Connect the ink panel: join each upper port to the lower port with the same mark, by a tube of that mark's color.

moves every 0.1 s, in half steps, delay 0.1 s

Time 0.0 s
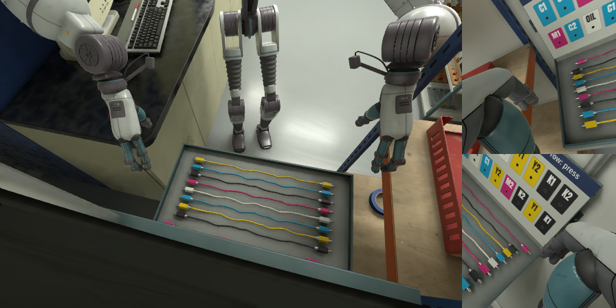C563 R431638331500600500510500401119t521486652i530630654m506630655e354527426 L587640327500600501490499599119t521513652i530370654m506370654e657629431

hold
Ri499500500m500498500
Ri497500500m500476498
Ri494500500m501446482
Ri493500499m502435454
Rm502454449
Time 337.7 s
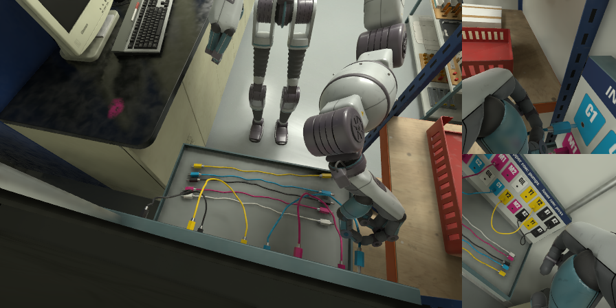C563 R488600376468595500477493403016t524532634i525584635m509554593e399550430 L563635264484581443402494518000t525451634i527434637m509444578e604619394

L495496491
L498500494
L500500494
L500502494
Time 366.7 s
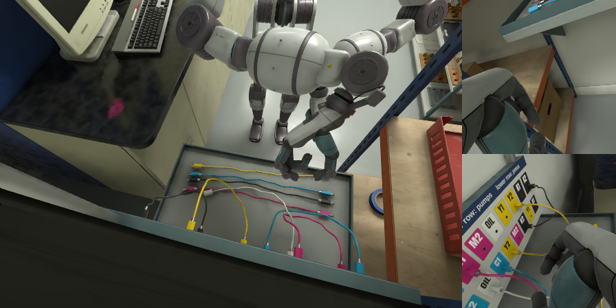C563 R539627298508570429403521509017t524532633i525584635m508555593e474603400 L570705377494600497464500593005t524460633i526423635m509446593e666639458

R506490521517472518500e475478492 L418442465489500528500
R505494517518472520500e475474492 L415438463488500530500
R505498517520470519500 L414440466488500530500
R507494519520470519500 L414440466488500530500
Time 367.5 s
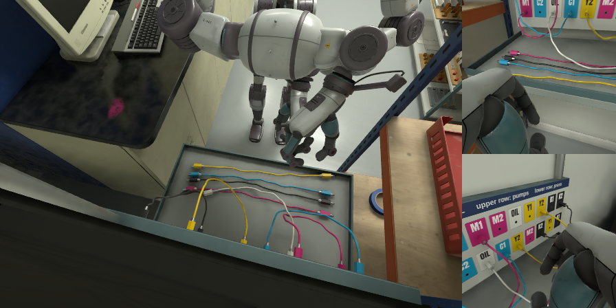C563 R542624307510588453405495470017t524532633i525584635m508555593e464593397 L533680362454587482464500593006t524461633i526423635m509446593e650646453

R505496517520470519500 L409462465488502530500e443522489
R507494517518470520500 L406480462488500530500e434524495
R507498517518470520500 L402498461488500532500e427526506
R507496519517470518500 L401510457488500532500e419524508
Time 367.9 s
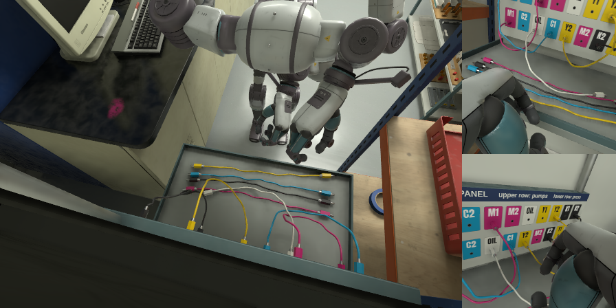C563 R543624312505594467415486449017t524532633i525584635m508555593e461588395 L513673353436573476464499593006t524461633i526423635m509446593e638651450

R507496519519472517500 L402516454488500530500e416522504
R501496520517472518500 L412524443490500524500e415516492
R495494526517474518500 L426530429492500517500e416508475
R479486537514476515500 L442530417e426496458
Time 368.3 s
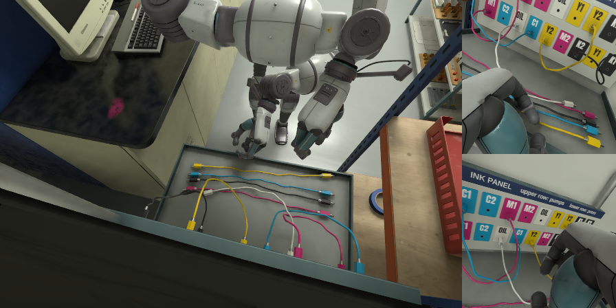C563 R543624317497598479430483431017t524532633i525584635m508555593e459582394 L493676342424558472465500594006t524461633i526423635m509446593e620655449

R462480550514480513500e445470511 L455526411e435486445
R442476562511482511500e429470520 L467518410500498500500e444480441
R430470571511484511500e419472529 L474510414500498500500e454476440
R426472577511484511500e415474536 L483506430e465478449
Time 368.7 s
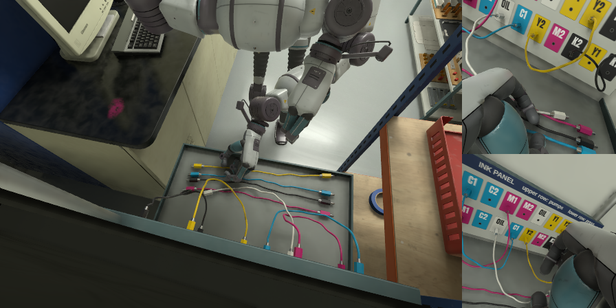C563 R534620328490599486443483420017t524532633i525584635m508555593e449576396 L484680324422556471465500594006t524461633i526423635m509446593e607653438

R426468577511484511500e416472540 L490502449
R426468577513484511500e417448537 L498504471
R428468576513484511500e416410534 L501502487
R426468577511486511500e419400539
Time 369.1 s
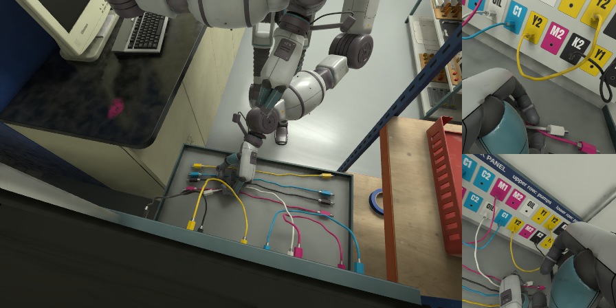C563 R518613344483598492455485412017t524532633i525584635m508555593e431569403 L482681314422556471465500594006t524461633i526423635m509446593e601649430

R426468577511486509500e423428550
R426468577513484509500e423454559
R424470577513484511500e426466564
R427470574511486511500e431468567
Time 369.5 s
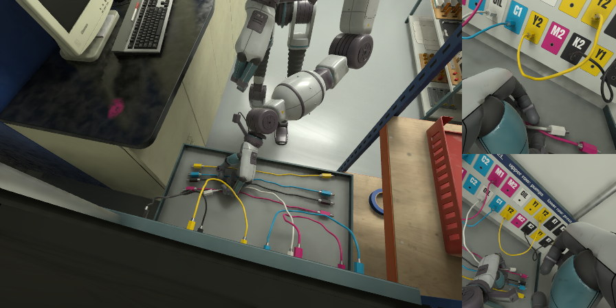C563 R503607361476597496466488407017t524532633i525584635m508555593e414553413 L482681315422556471464500593006t524461633i526423635m509446593e601649430

R432468569511486509500e437468571 L499494498
R444478559508488508500e447476562
R460484542506492507500e465484545
R477490523505496505500
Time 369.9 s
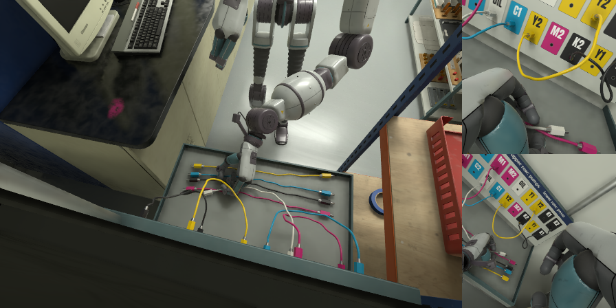C563 R489602374470595499477492403017t524532633i525584635m508555593e401547427 L482681315422556471464500593006t524461633i526423635m509446593e601649430

R491494507
hold
hold
hold
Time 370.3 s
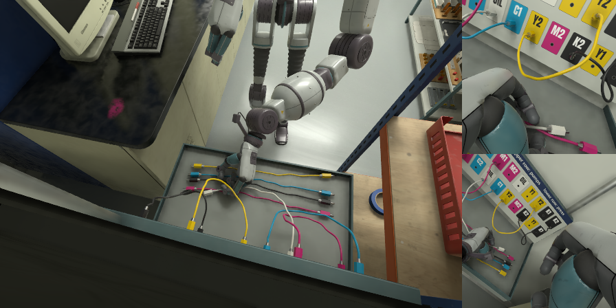C563 R487601376469595500478493403017t524532633i525584635m508555593e398546431 L482681314423556471464500593006t524461633i526423635m509446593e601649430

hold
hold
R501500502
hold
hold
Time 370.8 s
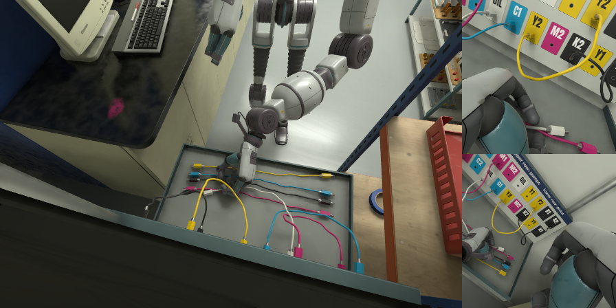C563 R487601376469595501478493403017t524532633i525584635m508555593e398546431 L482681314423556470464500593006t524461633i526423635m509446593e601649430

hold
L495498495503502495500t500503500i500497500
L487498489509504489500t500505500i499495500
L476496480516506481500
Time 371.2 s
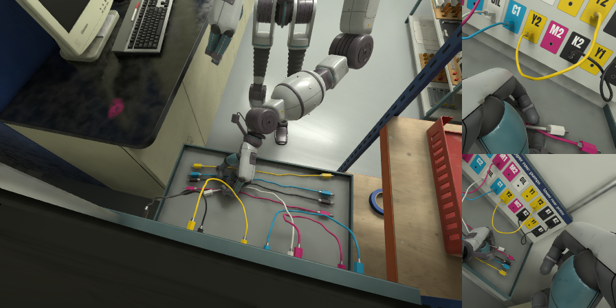C563 R487601376469595501478493403017t524532633i525584635m508555593e398546431 L481681314423558472465499594008t524462633i526421635m509446593e601648429

L470498475520508476500
L466496474522510473500
L468498476522510473500
L473502478518510476500
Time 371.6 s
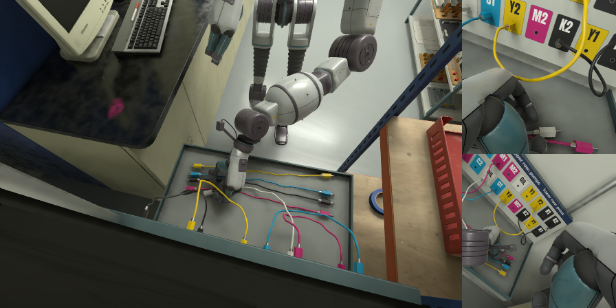C563 R487601376468595501478493403017t524532633i525584635m508555593e398546431 L475681310433572485470491595013t524465633i526418636m509446593e596640416

L479508483516508481500
L489516484509504487500
L496518485e485484483
L502514479
